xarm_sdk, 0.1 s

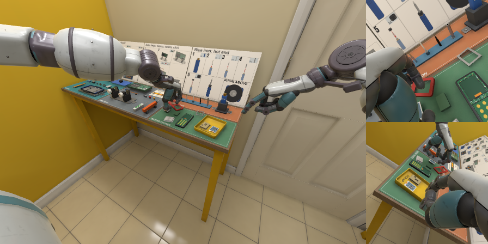R 794 35 104, -1 11 -99, -9 99 11, 0, tips 44 96 117, 40 136 150, 7 50 80. L 732 441 43, -1 -1 -100, -100 -7 1, 27, tips 24 -26 133, 25 -91 135, 9 -54 92. Camera 248 49 398, 67 45 -59, 56 -83 0
right.set_servo_cartesian([793.6, 35.3, 103.6, 173.6, 0.0, -175.0])
right.set_gripper_position(0)
right.move_thumb(44.5, 96.0, 117.1)
right.move_index(40.0, 135.8, 149.5)
right.move_middle(7.4, 50.1, 80.1)
left.set_servo_cartesian([731.6, 440.6, 42.8, 179.2, -0.4, -86.2])
left.set_gripper_position(190)
left.move_thumb(24.4, -25.6, 133.2)
left.move_index(24.7, -91.2, 135.2)
left.move_middle(9.0, -53.9, 92.3)

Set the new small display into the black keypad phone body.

right.set_servo_cartesian([793.6, 35.2, 103.5, 173.6, 0.0, -175.0])
right.move_thumb(44.6, 96.0, 117.6)
right.move_index(40.3, 135.2, 149.9)
right.move_middle(7.4, 50.1, 80.2)
left.set_servo_cartesian([733.3, 472.6, 37.6, 180.0, -0.3, -85.4])
left.move_thumb(24.4, -25.9, 133.1)
left.move_index(24.7, -90.5, 135.2)
left.move_middle(9.0, -53.9, 92.4)
